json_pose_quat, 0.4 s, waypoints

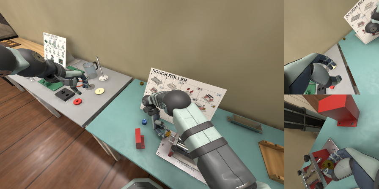R 376 -135 944, -70 -71 8, -34 23 -91, 21, tips 13 23 104, 20 57 105, 4 57 105, -8 36 47. L 477 255 1171, 0 0 -100, -98 19 0, 30, tips 13 -18 104, 20 -60 105, 5 -60 105, -8 -34 55. Base. Camera 136 0 1481, 70 -1 -72, -2 -100 0
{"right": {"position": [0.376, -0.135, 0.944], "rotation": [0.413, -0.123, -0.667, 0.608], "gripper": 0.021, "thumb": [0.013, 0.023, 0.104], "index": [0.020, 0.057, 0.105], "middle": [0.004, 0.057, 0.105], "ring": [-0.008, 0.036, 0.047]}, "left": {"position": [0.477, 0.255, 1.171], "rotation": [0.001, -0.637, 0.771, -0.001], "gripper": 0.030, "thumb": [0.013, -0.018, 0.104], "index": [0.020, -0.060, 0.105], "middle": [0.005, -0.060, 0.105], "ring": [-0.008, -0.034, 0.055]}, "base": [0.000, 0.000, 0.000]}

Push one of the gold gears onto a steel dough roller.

{"right": {"position": [0.369, -0.145, 0.944], "rotation": [0.415, -0.122, -0.664, 0.610], "gripper": 0.006, "thumb": [0.016, 0.050, 0.093], "index": [0.018, 0.041, 0.100], "middle": [0.004, 0.041, 0.098], "ring": [-0.008, 0.035, 0.047]}, "left": {"gripper": 0.029, "ring": [-0.008, -0.033, 0.055]}}
